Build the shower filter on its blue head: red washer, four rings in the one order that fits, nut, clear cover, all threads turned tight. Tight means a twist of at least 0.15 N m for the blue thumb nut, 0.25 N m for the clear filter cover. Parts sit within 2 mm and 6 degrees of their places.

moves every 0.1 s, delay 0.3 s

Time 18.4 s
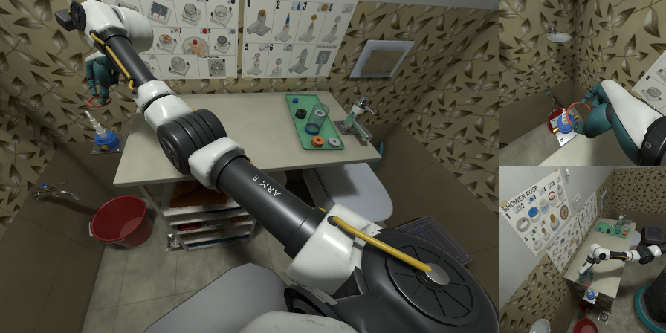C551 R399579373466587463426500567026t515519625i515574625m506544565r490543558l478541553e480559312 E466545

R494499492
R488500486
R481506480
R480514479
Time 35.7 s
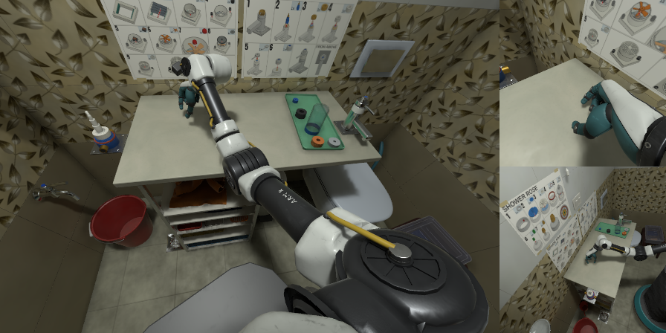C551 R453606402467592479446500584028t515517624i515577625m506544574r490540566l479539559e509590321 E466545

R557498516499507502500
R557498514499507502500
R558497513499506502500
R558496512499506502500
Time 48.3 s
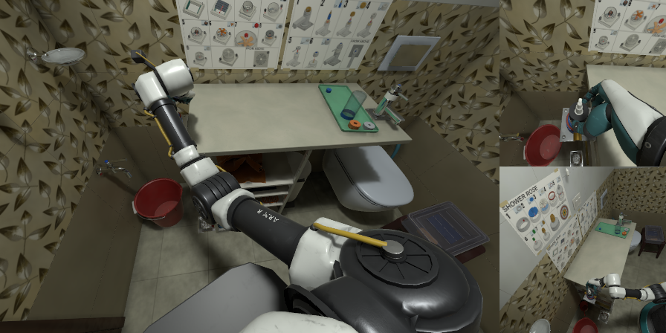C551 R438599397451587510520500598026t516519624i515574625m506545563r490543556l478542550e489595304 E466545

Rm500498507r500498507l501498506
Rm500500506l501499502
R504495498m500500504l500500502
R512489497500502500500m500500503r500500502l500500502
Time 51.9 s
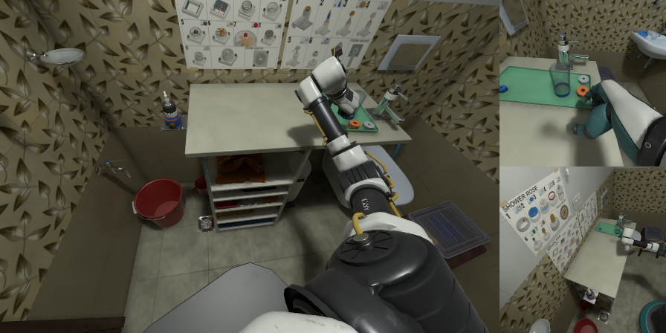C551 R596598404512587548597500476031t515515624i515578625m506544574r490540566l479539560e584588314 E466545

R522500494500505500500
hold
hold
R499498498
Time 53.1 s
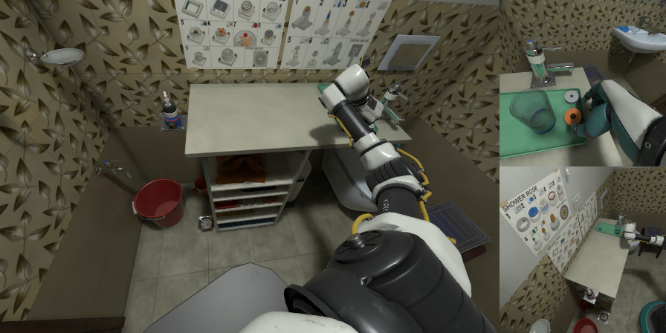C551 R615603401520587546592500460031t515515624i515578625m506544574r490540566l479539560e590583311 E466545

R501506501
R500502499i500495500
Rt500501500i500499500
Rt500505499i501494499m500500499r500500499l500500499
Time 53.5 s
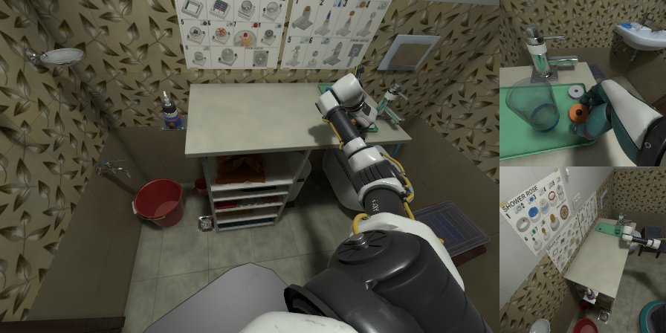C551 R616611404520587546592500461030t515516624i515578625m506544574r490540566l479539560e584588313 E466545

Rt500511498i501488498m500500497r500500497l501500497
Rt501514497i502485497
Rm500500497r500500497
R498492499500499500500t501514497i501485497m500500497r500500497l501500497
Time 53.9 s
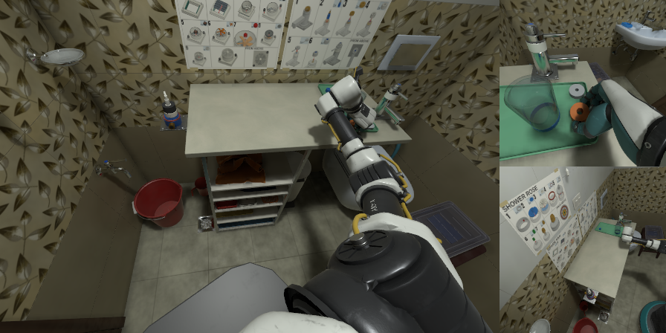C551 R616612405520587546592500461025t515519624i515575625m506543574r490540566l479539559e584589313 E466545

R495481500500497500500m500500497r500500497
R486470502500494500500m500500497r500500497
R472465503500491500500t501514498m500500497r500500497l500500498
R459466503500489500500
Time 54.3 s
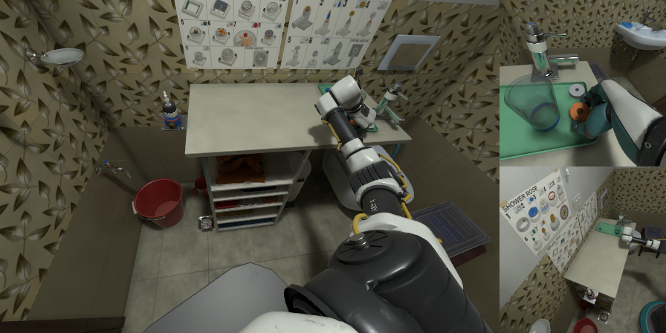C551 R616610405519587546592500461023t515520624i515574625m506544570r490540562l479539556e584588314 E466545

R451471503500487500500m500500497r500501497l500500498
R447476503501486500500
R444480502501485500500
R444482501500485500500m500501498r499501499l500501499
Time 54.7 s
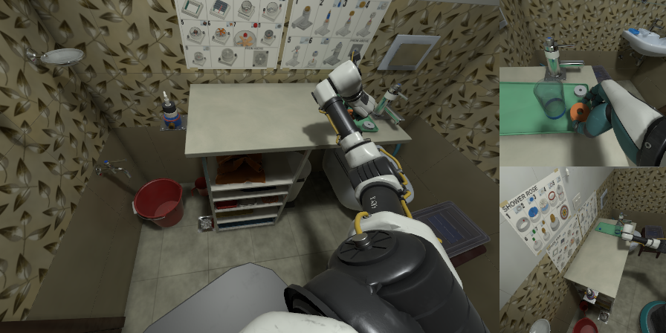C551 R606599407514587547596500471023t515520624i514573625m506544566r490540559l479539554e582587315 E466545

R443484501500484500500
R442486500500483500500
R442487499500483500500r500501499l500501499
R443488498500483501500
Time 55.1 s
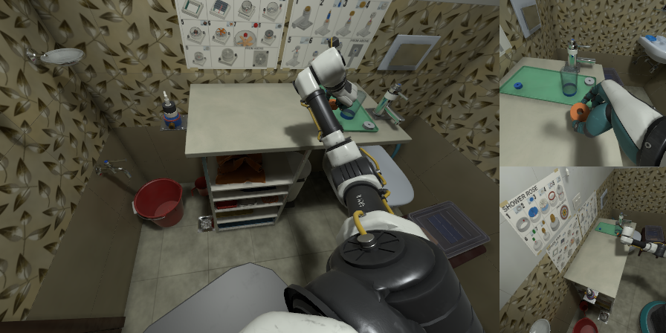C551 R584591408505587550600500491024t515520624i514573625m506544564r490541557l479539552e572592319 E466545

R443489498500482501500
R442489497500481500500r500502499l500501500
R443489497501481500500
R442490496501481500500
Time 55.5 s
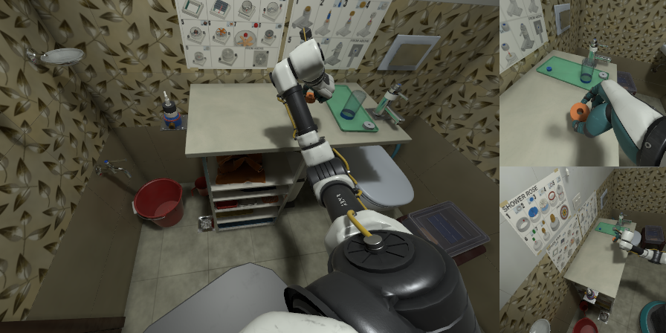C551 R560586408493587549599500515024t515520624i514573625m506545563r490542556l478541551e557597322 E466545

R443491495500481500500
R442491495500481500500
R442491494500480501500
R442491494500480501500
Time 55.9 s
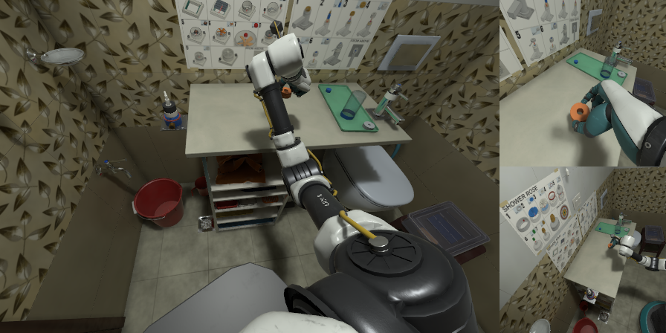C551 R533583407479587545590500543024t515520624i514573625m506545563r490543556l478542551e536600322 E466545

R443492493500480500500
R442493493500480500500
R441492492500481500500
R442492492500481501500
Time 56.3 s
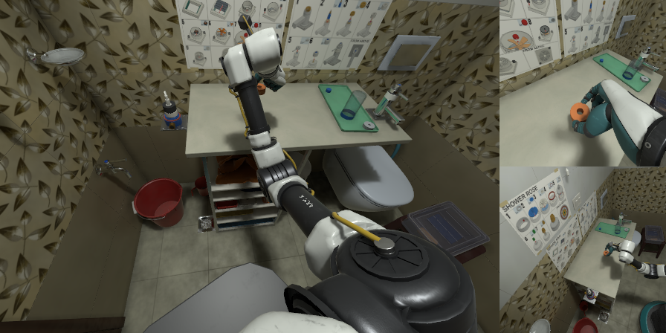C551 R512580405468587538577500564024t515520624i514573625m506545563r490543556l478542551e525599321 E466545

R442493491501481501500
R442494490501482501500
R442495490500483500500
R442496489500483500500
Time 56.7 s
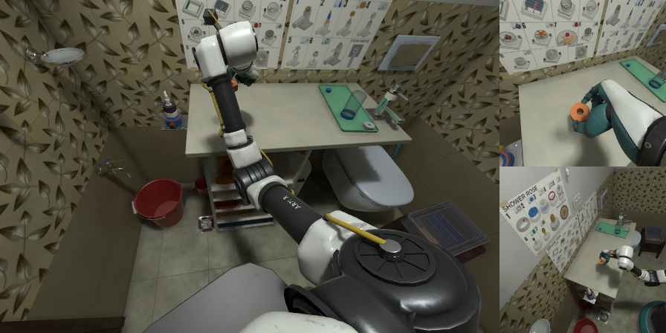C551 R488578402459587528557500582024t515520624i514573625m506545563r490543556l478542551e510596318 E466545

R444498489500484500500
R452500490500486501500
R463503492500489501500
R478503495501494501500
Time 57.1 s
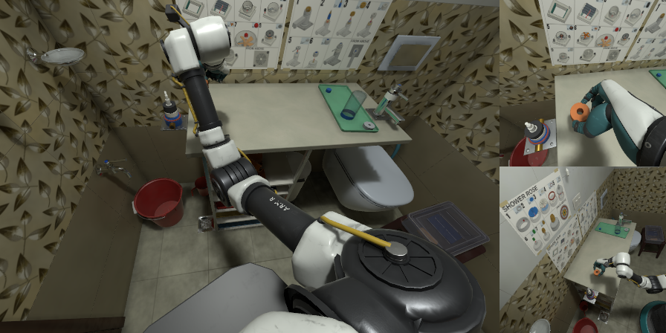C551 R462577398453587516532500595024t515520624i514573625m506545563r490543556l478542551e494591312 E466545

R490501497
R498499498500499500500
hold
hold
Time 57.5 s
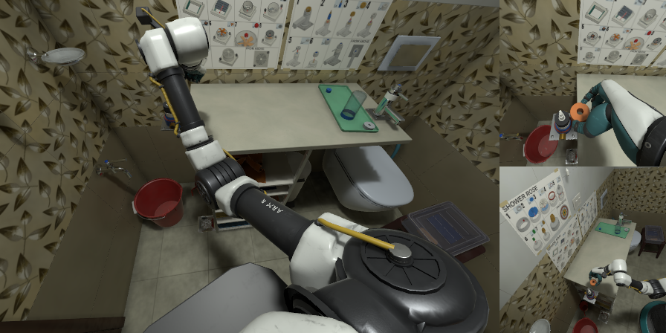C551 R449578395451587510520500598024t515520624i514573625m506545563r490543556l478542551e491589310 E466545

R492498500
R483498502
R473501503
R471505504501501500500
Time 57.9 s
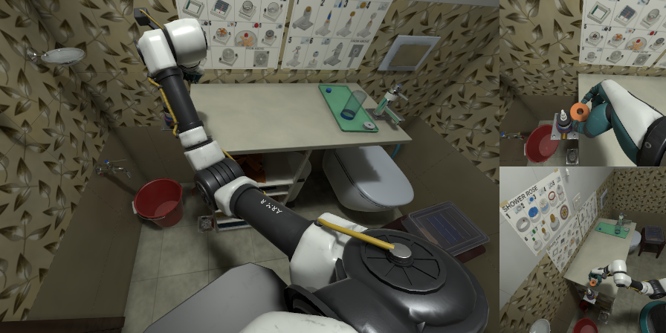C551 R448578395451587509519501598024t515520624i514573625m506545563r490543556l478542551e491589310 E466545

R479515503
R492522500
R499522499
R501516499
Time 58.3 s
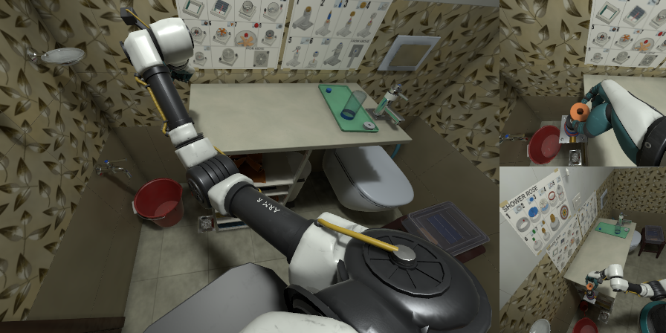C551 R439580397451587509519500598024t515520624i514573625m506545563r490543556l478542551e487585309 E466545

R500511498
R500511498
R499510499
R500509499t500515497
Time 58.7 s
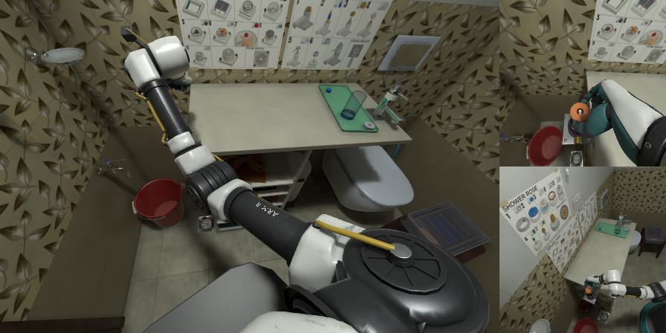C551 R437589397451587510519500598024t515520624i514573625m506545563r490543556l478542551e487590307 E466545

hold
hold
hold
Rt500511498i502490498
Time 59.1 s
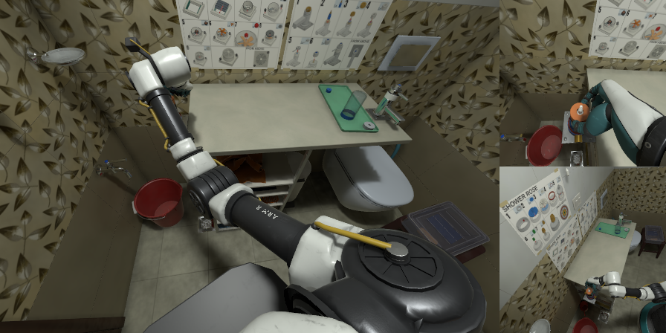C551 R437593397451587510519500598024t515520624i514573625m506545563r490543556l478542551e488592306 E466545

Rt500504500i501496500
R500498499t500499500i500501500
R500497499t500497500i499503500
Rt500495500i499505500
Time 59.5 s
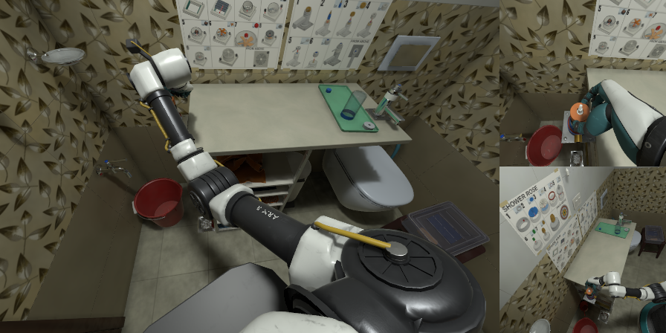C551 R437593397451587510520500598024t515520624i515574625m506545563r490543556l478542551e488592306 E466545

Rt500494500i500506500m500499505r500498504l501498502
Rt500496500i500504500m500498507l500499503
Ri501502500m500499509r500498507l501498506
Rm500500506r500500504
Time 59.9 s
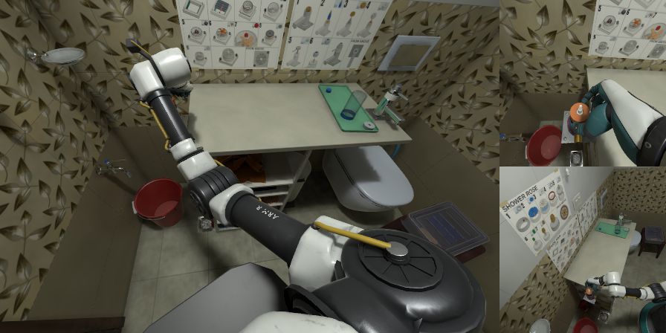C551 R437593397451587510520500598032t515515625i514579625m506544564r490543556l478541551e488592306 E466545

Rm500501504r500500502l500500502
R500497498r500500502l500500502
R507490498500502500500
R516482497500504500500m500500501l501499503
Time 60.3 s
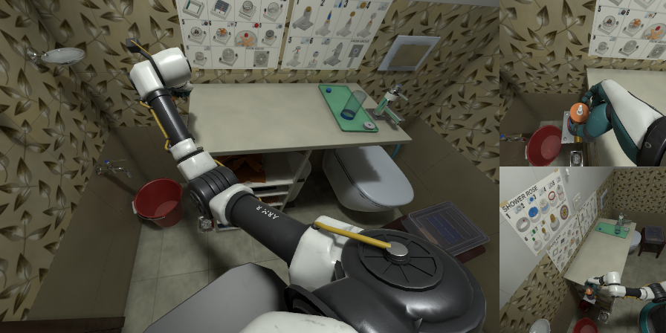C551 R437593397451587510520500598034t515513624i515580625m506543573r490541562l479540557e488592306 E466545

R530476500500507500500r500500502
R541475502500510500500
R549478506500512500500r500499501
R553484509500514500500r500499501
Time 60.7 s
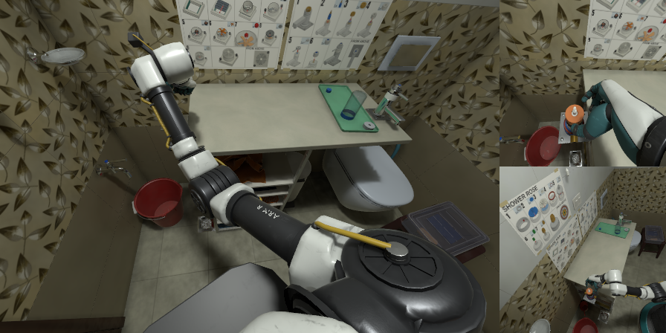C551 R444587397451587512525500597034t515513624i515580625m506544574r490541564l479539559e489592307 E466545

R556490510500515500500
R556494510500515500500
R556498509500515500500
R556500509501516500500
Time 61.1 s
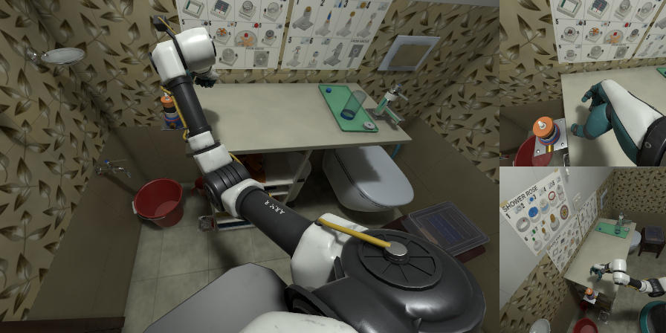C551 R462581401454586520540500592034t515513624i515580625m506544574r490540566l479539560e495593311 E466545

R556502509501517500500
R556503508500517500500t501501500i500499500
R556504506500517500500t501506500i501495500m500500499r500500499l500500499
R556505505500518500500t500501500i500499500m500500501r499500500l500501500
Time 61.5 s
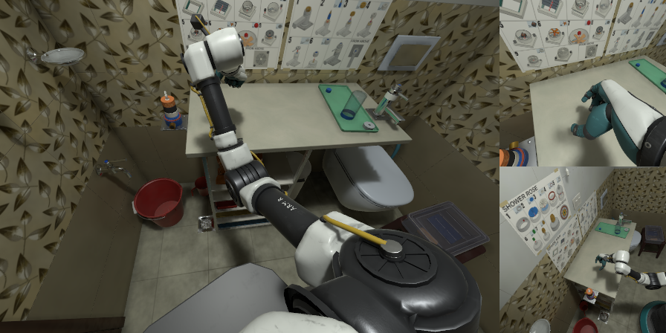C551 R485581406459586531559500581034t515513624i515580625m506544574r490540566l479539560e506596316 E466545

R556507504501518500500t500506500i500494500m500500499r500500499l500500499
R556507503501519500500t500499500i500501500m500500501r500500501l500500501
R556508502500519500500i500501500
R556507502500519500500
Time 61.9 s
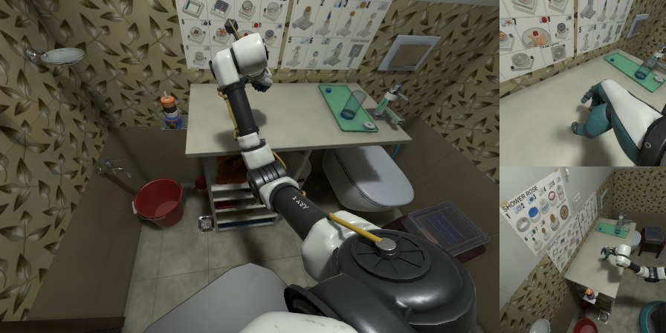C551 R508584409467586540577500564030t515516625i516578625m506544574r490540566l479539559e520600319 E466545

R555508500500519500500
R556508499501519500500
R555508498501519500500
R556508497500520500500
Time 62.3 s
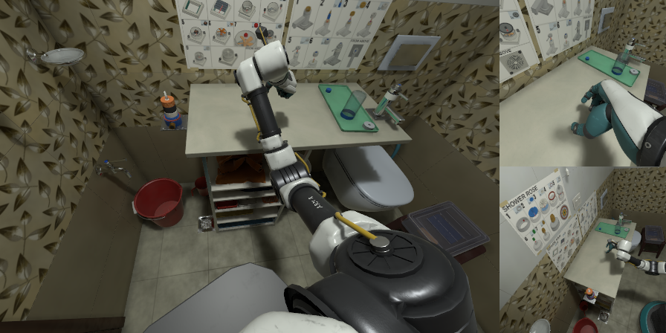C551 R534588411480585548592500538031t515515625i515578625m506544575r490540566l479539560e539601321 E466545

R556508495500520499500
R555508494500520499500
R554507494501519500500
R556507493501519500500
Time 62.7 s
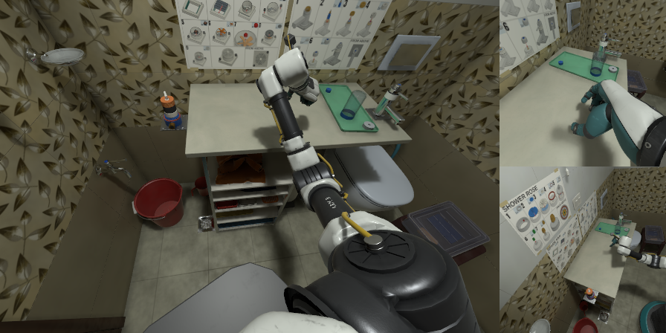C551 R555592411492585552599501515031t515515625i515578625m506544575r490540566l479539560e551600320 E466545

R556507492500519500500
R555507491500519500500
R555506490500518499500
R555506490500518499500
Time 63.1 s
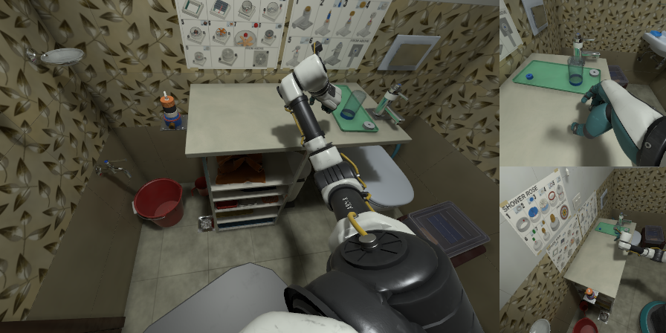C551 R581596408508584553599500485031t515515625i515578625m506544575r490540566l479539560e568596318 E466545

R555505489501517500500
R556504489501517500500
R555502490500516499500
R552502491500515499500
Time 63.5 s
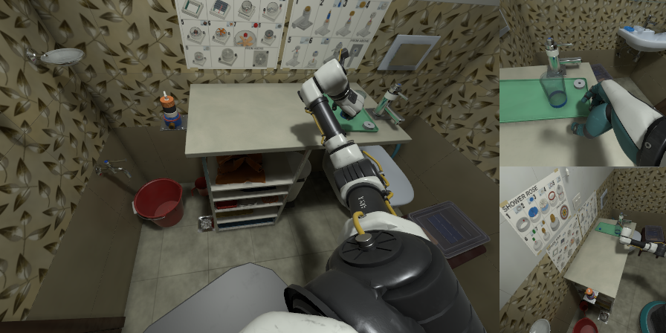C551 R601599406520584550593500463031t515515625i515578625m506544575r490540566l479539560e576591317 E466545

R541501493500511500500
R529500495500508500500
R515498496
hold
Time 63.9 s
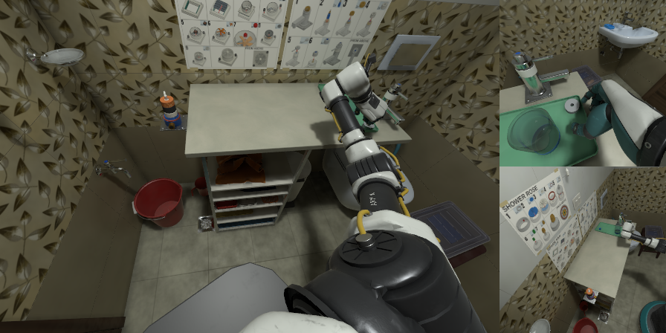C551 R623601402530584545583500444031t515515625i515578625m506544575r490540566l479539560e581585317 E466545

hold
hold
R500498498
hold
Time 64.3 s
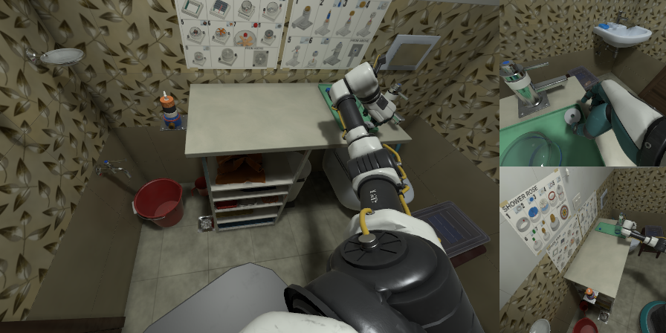C551 R629602402532584543580500440031t515515625i515578625m506544575r490540566l479539560e581583319 E466545

hold
hold
hold
R499497497
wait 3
R504505504501501500500
R508514509
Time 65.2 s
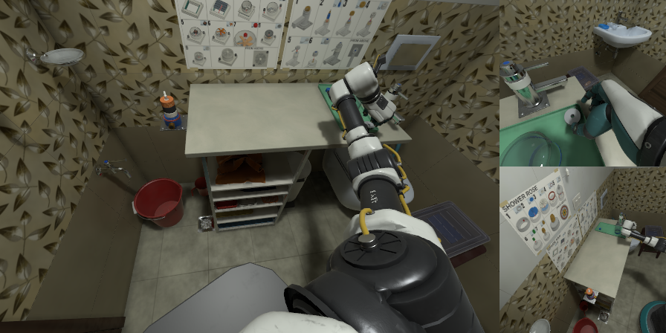C551 R629601401532584543580500440031t515515625i515578625m506544575r490540566l479539560e581583319 E466545

R507519510500500500500
R504517507
R502515502
R501512499t500505500i500495500
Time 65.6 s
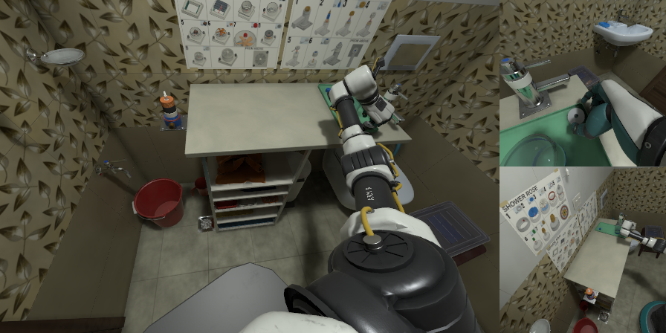C551 R632607405533584543580500439031t515515625i515578625m506544575r490540566l479539560e575583322 E466545

R500507497
R499502497t500505500
Rt500505500i500495500
Rt500504499i500495499m500500499r500500499l500500499
